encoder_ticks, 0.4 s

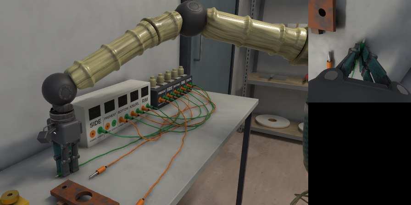R joints 107 -8 53 61 -54 -66 -11, 847 234 18, 1 1 -100, 92 -40 1, 11. Torso joints 541. Camera 423 799 433, 26 -91 -32, -96 -28 -1
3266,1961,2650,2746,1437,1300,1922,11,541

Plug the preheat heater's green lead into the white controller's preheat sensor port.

3299,1966,2656,2756,1456,1281,1926,0,541
